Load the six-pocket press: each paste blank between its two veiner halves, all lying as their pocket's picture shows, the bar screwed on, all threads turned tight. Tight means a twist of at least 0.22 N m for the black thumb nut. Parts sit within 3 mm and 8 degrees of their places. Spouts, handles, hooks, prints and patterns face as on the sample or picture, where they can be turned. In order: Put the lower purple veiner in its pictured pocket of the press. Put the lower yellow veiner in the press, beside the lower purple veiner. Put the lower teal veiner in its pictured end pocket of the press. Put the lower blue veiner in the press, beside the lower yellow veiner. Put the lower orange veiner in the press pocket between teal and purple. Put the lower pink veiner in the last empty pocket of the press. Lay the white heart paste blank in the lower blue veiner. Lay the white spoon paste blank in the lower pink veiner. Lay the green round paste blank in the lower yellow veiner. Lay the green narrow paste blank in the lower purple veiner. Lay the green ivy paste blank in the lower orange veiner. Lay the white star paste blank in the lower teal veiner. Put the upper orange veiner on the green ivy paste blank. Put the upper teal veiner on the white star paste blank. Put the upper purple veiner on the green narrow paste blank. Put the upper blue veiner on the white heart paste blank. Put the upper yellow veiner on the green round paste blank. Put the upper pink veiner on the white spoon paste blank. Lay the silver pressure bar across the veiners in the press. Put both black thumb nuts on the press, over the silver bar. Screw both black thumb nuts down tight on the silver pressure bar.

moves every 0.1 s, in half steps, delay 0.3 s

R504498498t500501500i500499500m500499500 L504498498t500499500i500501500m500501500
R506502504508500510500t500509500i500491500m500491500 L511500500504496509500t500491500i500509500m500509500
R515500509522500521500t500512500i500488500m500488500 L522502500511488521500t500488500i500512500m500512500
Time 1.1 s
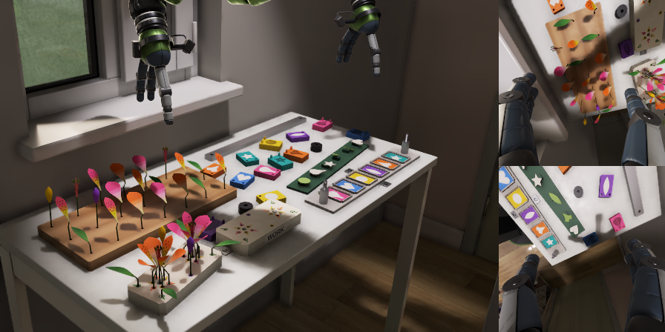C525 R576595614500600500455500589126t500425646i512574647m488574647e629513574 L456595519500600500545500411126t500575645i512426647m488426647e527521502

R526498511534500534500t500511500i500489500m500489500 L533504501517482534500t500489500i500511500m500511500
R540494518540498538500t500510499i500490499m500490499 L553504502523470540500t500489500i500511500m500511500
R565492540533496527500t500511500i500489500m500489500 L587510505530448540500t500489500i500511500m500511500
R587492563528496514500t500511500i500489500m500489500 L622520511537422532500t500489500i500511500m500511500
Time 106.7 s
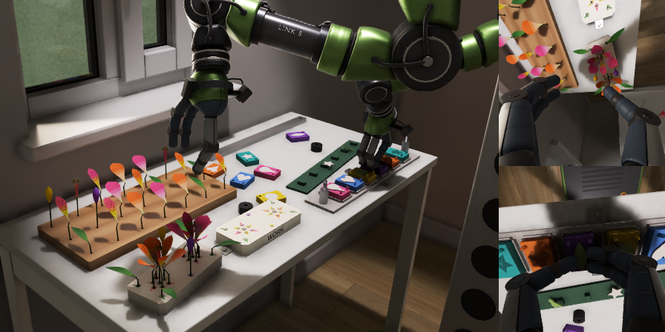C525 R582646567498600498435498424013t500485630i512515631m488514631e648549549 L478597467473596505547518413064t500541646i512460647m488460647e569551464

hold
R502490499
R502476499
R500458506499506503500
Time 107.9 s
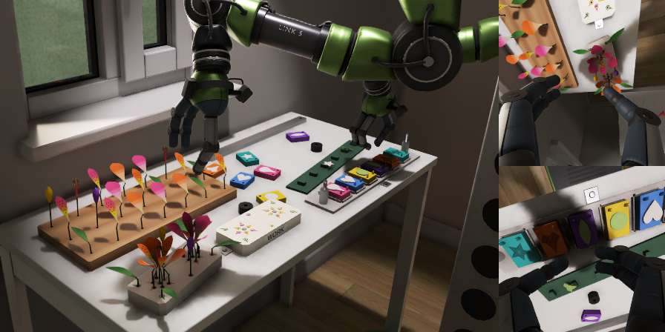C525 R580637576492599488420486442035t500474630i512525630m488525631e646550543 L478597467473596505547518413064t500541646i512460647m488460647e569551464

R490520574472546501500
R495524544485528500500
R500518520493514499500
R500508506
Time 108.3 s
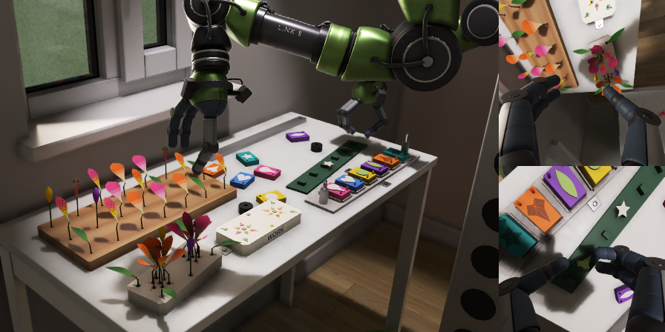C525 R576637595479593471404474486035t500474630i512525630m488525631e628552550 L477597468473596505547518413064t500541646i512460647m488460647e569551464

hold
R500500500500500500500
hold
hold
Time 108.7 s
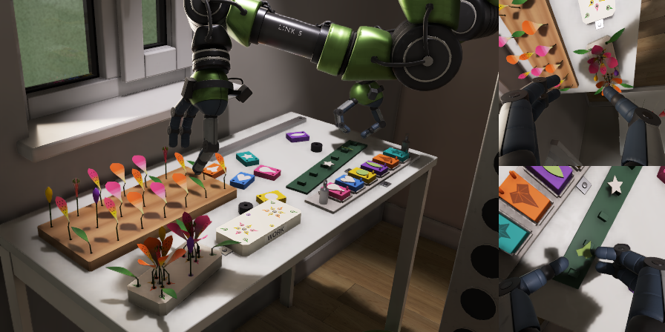C525 R575641601475591467403474499035t500474630i512525630m488525631e622551557 L478597468473596505547518413064t500541646i512460647m488460647e569551464

hold
R493516494501498502500
R487532490501496502500
R484542487
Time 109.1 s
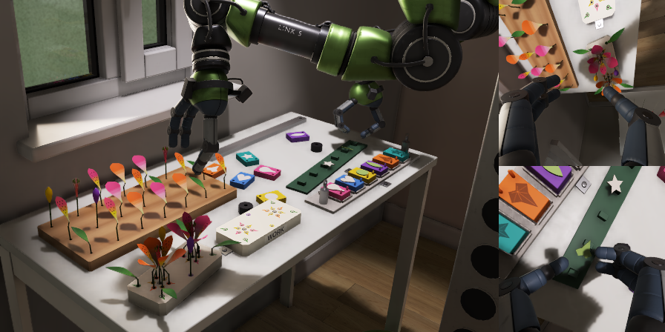C525 R575641601475591467403474500035t500474630i512525630m488525631e622551557 L478597468473596505547518413064t500541646i512460647m488460647e569551464

R484542487500496500500
R489532489
R494522492
R498512494
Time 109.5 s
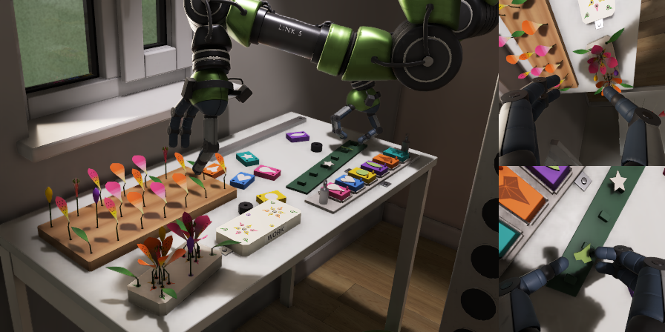C525 R573645599475591467404473498035t500474630i512525630m488525631e620551559 L478597468473596505547518413064t500541646i512460647m488460647e569551464

hold
hold
hold
Rt500499501
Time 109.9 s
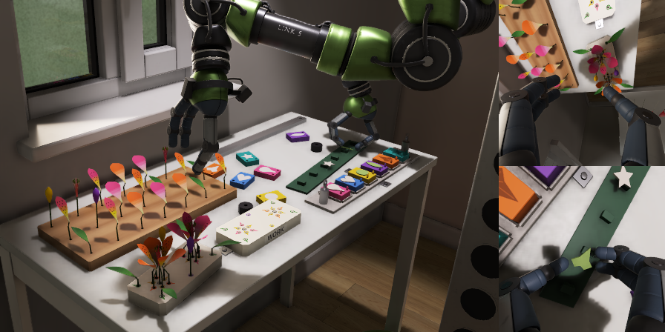C525 R572649598476591467404474497034t500474629i512525630m488525631e618551560 L478597468473596505547518413064t500541646i512460647m488460647e569551464

hold
R501502497499500503500t500507501i500492500m500492500
Rt500503500i500499500m500499500
Rt500503499i500498499m500498499
Rt500503499i500497499m500497499
hold
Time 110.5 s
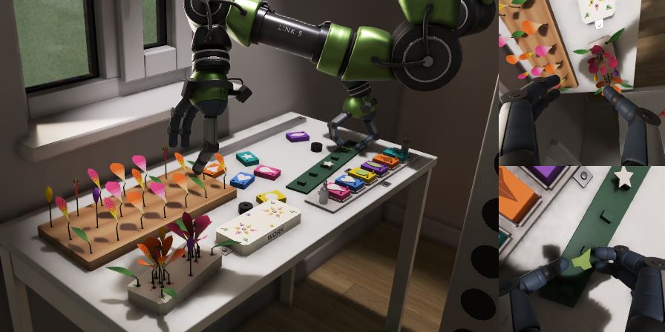C525 R572649598476591467404474497032t500475629i512524630m488524631e618551561 L478597468473596505547518413064t500541646i512460647m488460647e569551464

hold
Rt500502500i500498500m500498500
Rt500502500i500498500m500498500
Rt500503501i500496501m500496501
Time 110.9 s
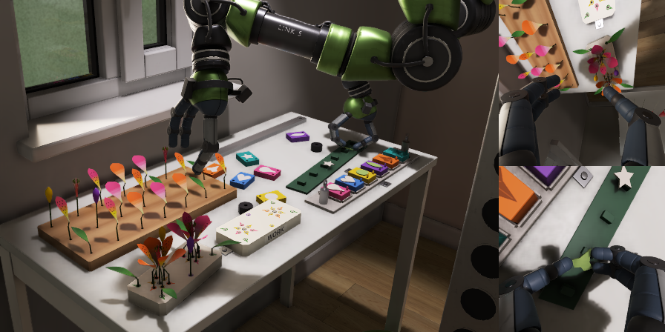C525 R572649598475591466404473497023t500480628i512520630m488520630e618551561 L478597468473596505547518413064t500541646i512460647m488460647e569551464

Rt500503501i500501501m500501501
Rt500502501m500500501
Rt500501499i500499499m500499499
Rt500501499i500497499m500497499
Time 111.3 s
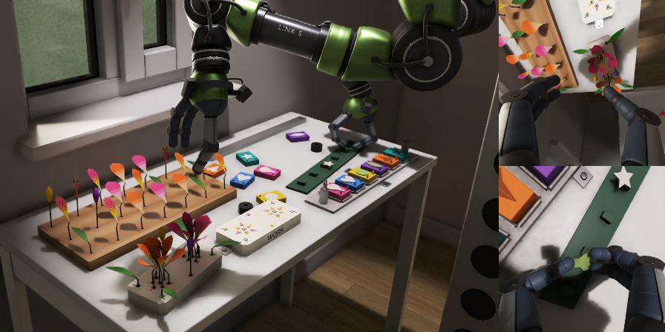C525 R572649598475591466404473497020t500482628i512518630m488518630e618551561 L478597467473596505547518413064t500541646i512460647m488460647e569551464

hold
Rt500502499i500496499m500496499
hold
Ri500497499m500497499
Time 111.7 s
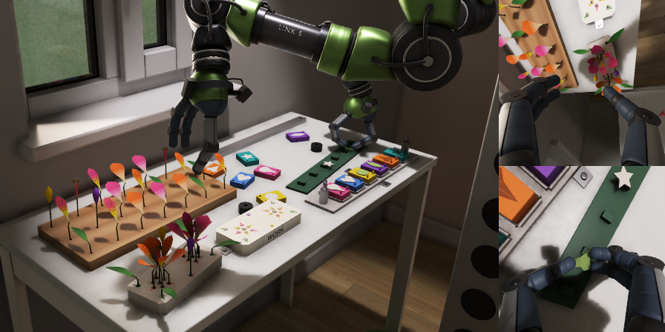C525 R572649598475591466404473497019t500483629i512519630m488519631e618551560 L478597468473596505547518413064t500541646i512460647m488460647e569551464

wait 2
R502498499
R502494499
R502488499
R500484500
R502480499
R501478497
R501476497
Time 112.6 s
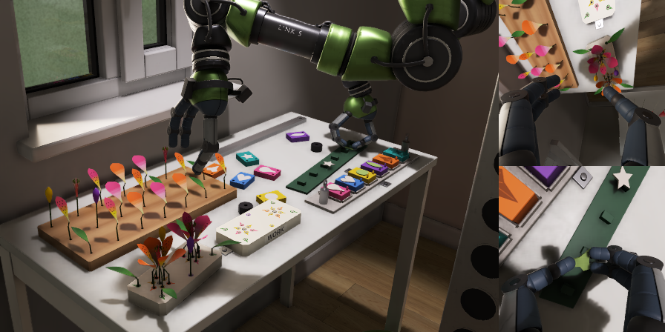C525 R572649598475591466404473497018t500483629i512518631m488518631e619551560 L478597468473596505547518413064t500541646i512460647m488460647e569551464

R501476497
hold
hold
hold
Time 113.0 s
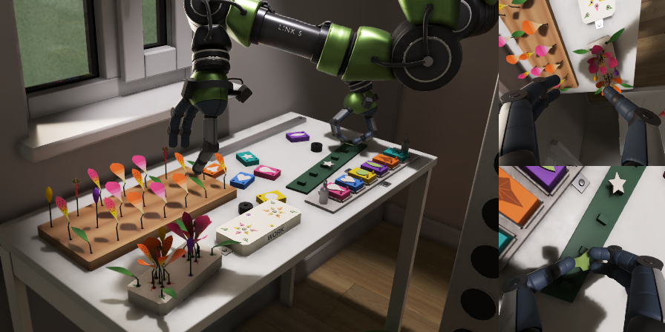C525 R572645598475591466404473497018t500483629i512518631m488518631e620551559 L478597468473596505547518413064t500541646i512460647m488460647e569551464

hold
R500482500
R502466499499502498500
R507460495500512494500
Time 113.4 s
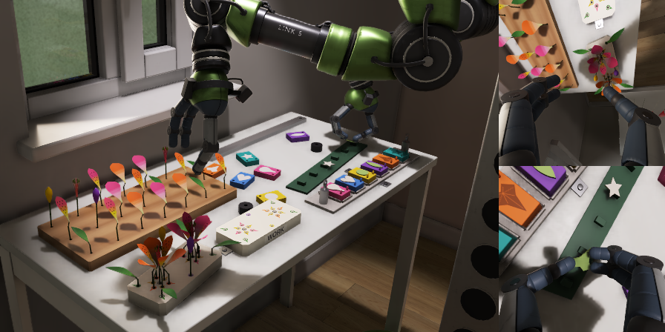C525 R572643598475591466404473497018t500483629i512518631m488518631e621551558 L478597468473596505547518413064t500541646i512460647m488460647e569551464

R516466487499526487500
R528478473501554478500
R538488462504580472500
R549494451509602470500
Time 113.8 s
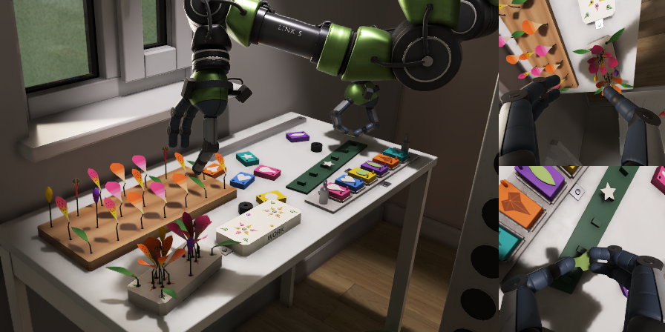C525 R572639598476591467403475500018t500483629i512518631m488518631e622551557 L478597468473596505547518413064t500541646i512460647m488460647e569551464

R554498447512616473500
R557498445510624472500
R559498445504628468500
R557498445496630465500
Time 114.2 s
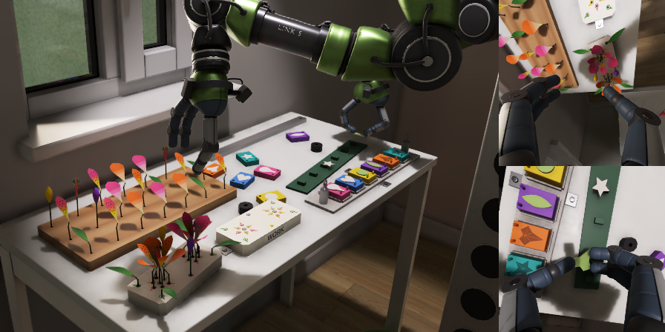C525 R578637592477595480410487541018t500483629i512518631m488518631e627552551 L478597468473596505547518413064t500541646i512460647m488460647e569551464

R555500446493628462500
R551500450498620468500
R546500455503606475500
R537508465506580484500
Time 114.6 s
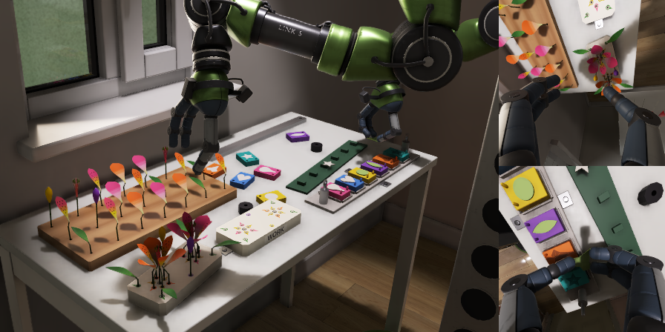C525 R587637584486599496456498590018t500483629i512518631m488518631e636551540 L478597467473596505547518413064t500541646i512460647m488460647e569551464

R527514476508554492500
R514514487506530498500
hold
R502504499
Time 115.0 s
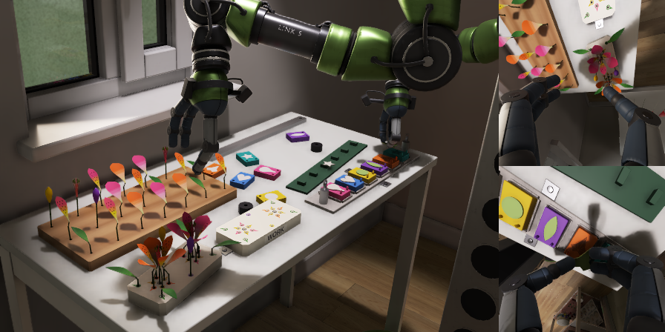C525 R594638578499600501510499600018t500483629i512518631m488518631e641548531 L478597467473596505547518413064t500541646i512460647m488460647e569551464

hold
hold
R502500499
hold
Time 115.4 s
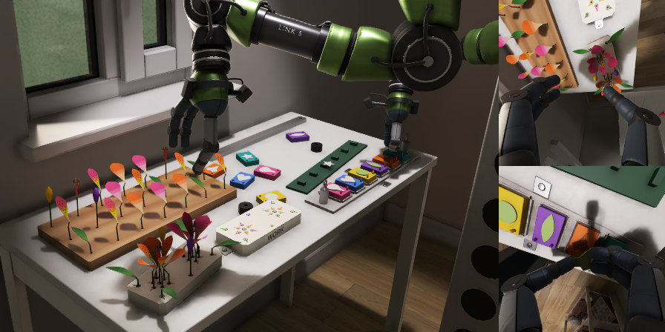C525 R595639577500600503519497598018t500483629i512518631m488518631e643548528 L478597467473596505547518413064t500541646i512460647m488460647e569551464

hold
R489512500499498498500
R479522502499496498500
R476532506
R484532504
R493526503
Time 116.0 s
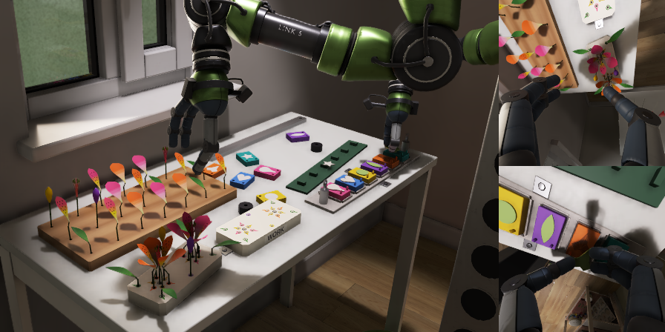C525 R594640577500600503518497598018t500483629i512518631m488518631e643548528 L478597467473596505547518413064t500541646i512460647m488460647e569551464

R498518501
R500510500
hold
hold
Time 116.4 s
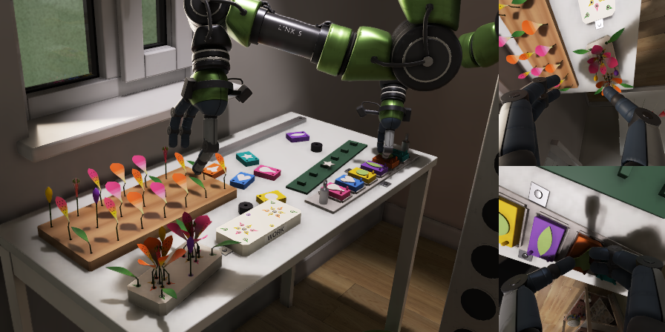C525 R592645577501600502517497598018t500483629i512518631m488518631e641549533 L478597468473596505547518413064t500541646i512460647m488460647e569551464

hold
Ri500498499m500498499
Rt500501500i500499500m500499500
Rt500499500i500501500m500501500
Rt500498500i500502500m500502500
Rt500496500i500504500m500504500
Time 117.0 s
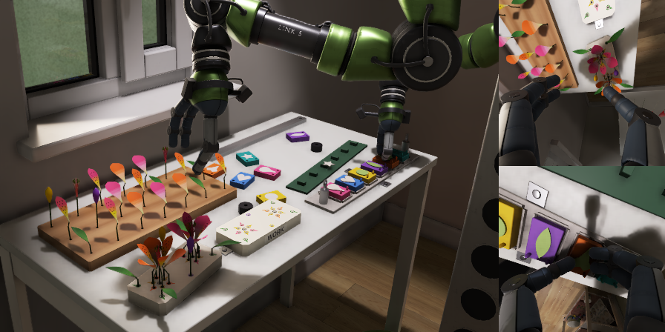C525 R591646577501600502517497598018t500483629i512518631m488518631e641549533 L478597467473596505547518413064t500541646i512460647m488460647e569551464

Rt500493500i500506500m500506500
hold
hold
R502498499
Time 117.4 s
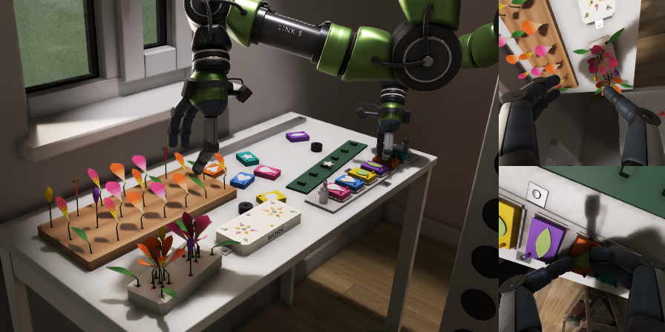C525 R591646578501600502517497598024t500480629i512520631m488520631e641549533 L478597467473596505547518413064t500541646i512460647m488460647e569551464

R502484499
R501468502
R498452516500510500500
R495448535498522501500
R490460565496542502500
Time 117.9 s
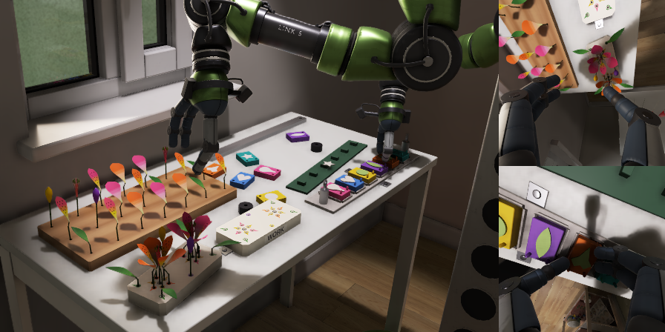C525 R591645578501600503517497598032t500475629i512524631m488524631e641549533 L478597467473596505547518413064t500541646i512460647m488460647e569551464

R487476588496554502500
R490490585496550502500
R492496564498538501500
R498498536500522500500
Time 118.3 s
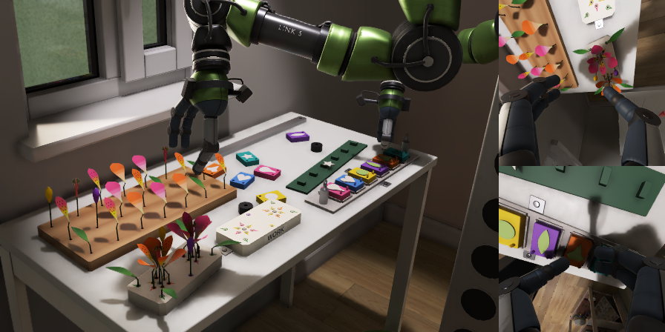C525 R591638582500600502527498596033t500475629i512524631m488524631e640549532 L478597467473596505547518413064t500541646i512460647m488460647e569551464

hold
R500498504500504500500
hold
hold
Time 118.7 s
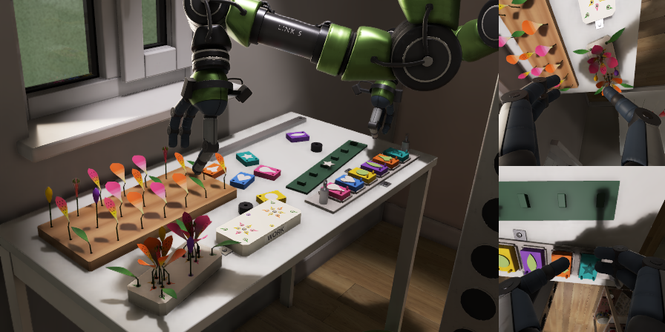C525 R589637593500600500549500587033t500475629i512524631m488524631e634550537 L478597468473596505547518413064t500541646i512460647m488460647e569551464

R502500499
hold
hold
B501504500
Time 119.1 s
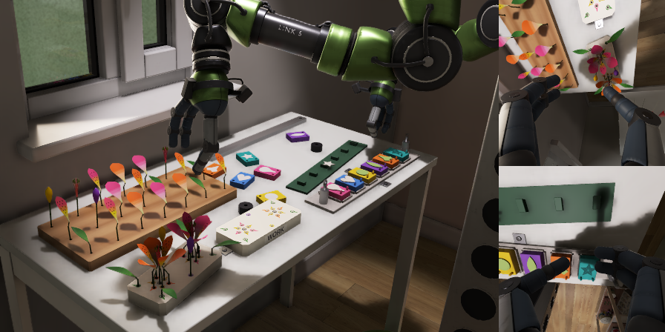C525 R589637594500600500550500586033t500475629i512524631m488524631e634550537 L478597467473596505547518413064t500541646i512460647m488460647e569551464

B504514500
B509529499
B513542498
B516552498
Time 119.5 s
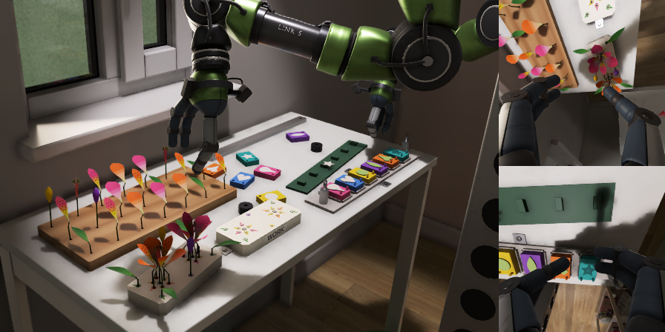C525 R588637594500600500550500587033t500475629i512524631m488524631e634550537 L477597467472596505547518413064t500541646i512460647m488460647e569551464

B517557499
B517557499
B515550499
L508494503500500500500 B512539499
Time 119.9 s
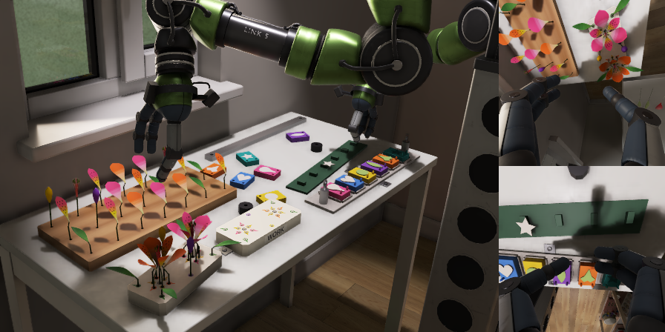C525 R573637584500600500551500586033t500475629i512524631m488524631e620550528 L461597457473596505546518413064t500541646i512460647m488460647e555551456

B508526499
hold
hold
hold
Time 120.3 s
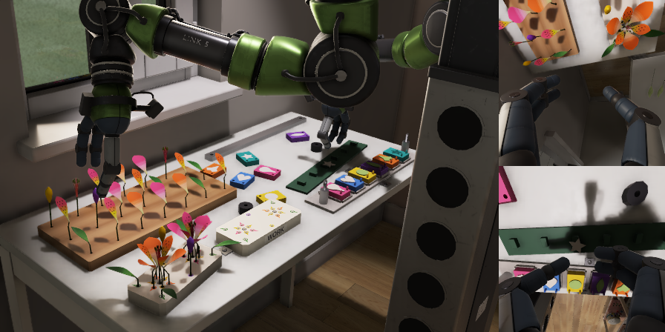C525 R555637572501600500551500586033t500475629i512524631m488524631e601550517 L442598446473596506546518413064t500541646i512460647m488460647e536551444

L504498500
hold
hold
hold
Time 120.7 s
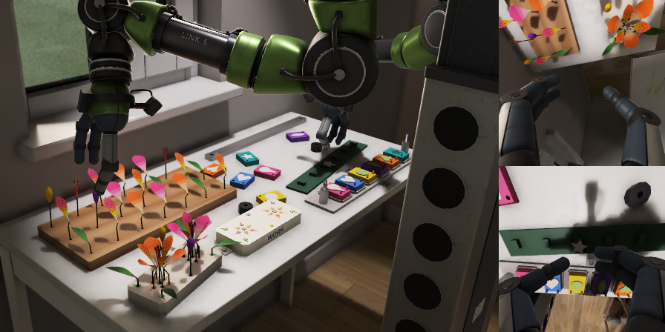C525 R555637573500600500551500586033t500475629i512524631m488524631e599550515 L443597447473596505546518413064t500541646i512460647m488460647e534551442

hold
hold
hold
hold
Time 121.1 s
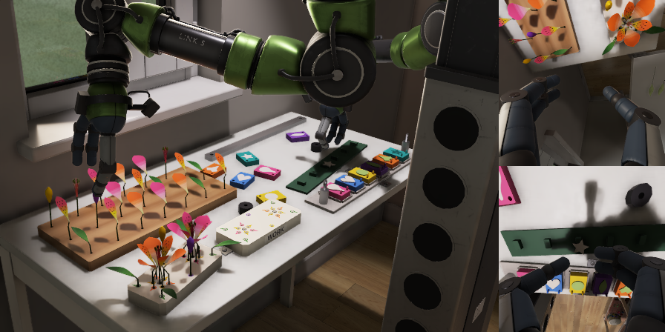C525 R554637572500600500551500586033t500475629i512524631m488524631e599550515 L442598446473596505546518413064t500541646i512460647m488460647e533551443

hold
hold
Rt500499501
Rt500493507i500506506m500506506
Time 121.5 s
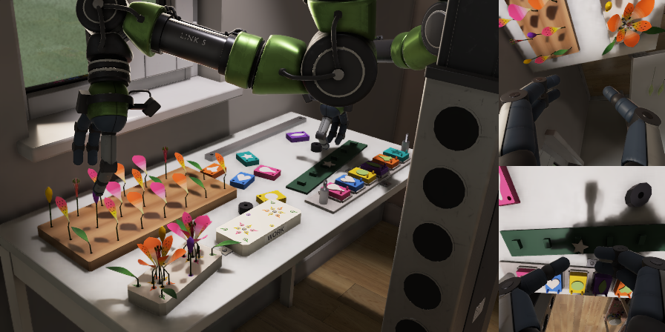C525 R555637572500600500551500586033t500475629i512524631m488524631e599550515 L442597447473596505546518413064t500541646i512460647m488460647e533551442

Rt500478515i500521514m500521514
Rt500462516i500538516m500538516
Rt500461510i500542509m500542509
Rt500474503
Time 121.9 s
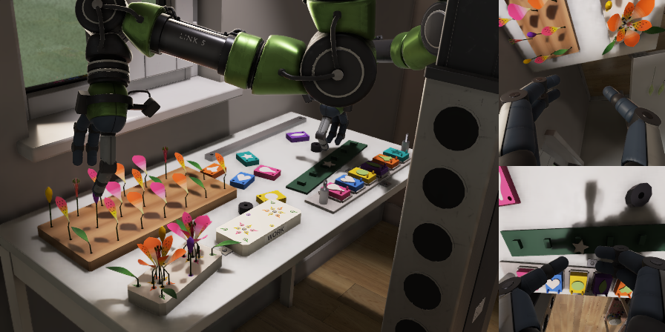C525 R555637572500600500551500586040t500471633i512528634m488528634e599550515 L442597446473596505546518413064t500541646i512460647m488460647e533551442

Rt500486499i500514499m500514499
Rt500493499
hold
R502500499t500504500i500495500m500495500
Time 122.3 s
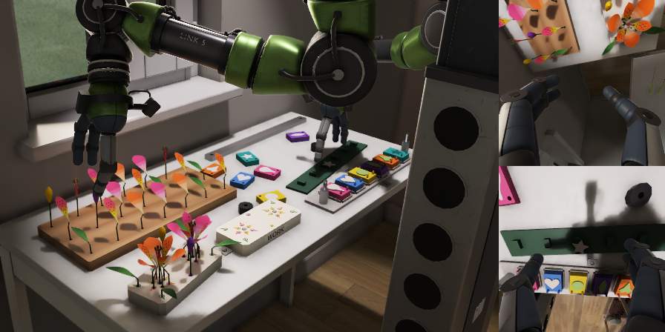C525 R555637572500600500551500586125t500430646i512572647m488572647e599550515 L442597446473596505546518413064t500541646i512460647m488460647e533551442

R501506497t500512500i500488500m500488500
R502512495i500488500m500489500
R502516495t500510499i500489499m500489499
R501518493t500510500i500489500m500489500
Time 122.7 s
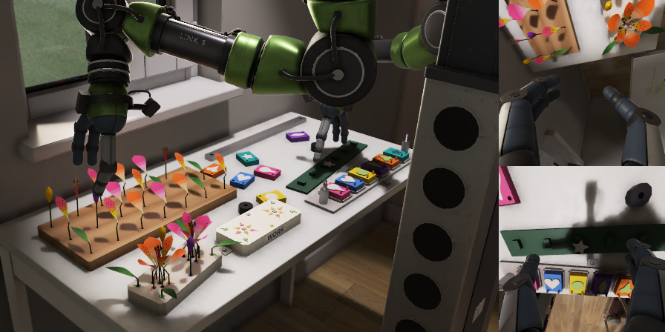C525 R555637572500600500551500586126t500428646i512571647m488571647e599550515 L442597446473596505546518413064t500541646i512460647m488460647e533551442

R501518493t500511500i500488500m500489500
R501516493t500511500i500488500m500488500
R502516495t500511500i500488500m500489500
R502514495t500511500i500488500m500489500
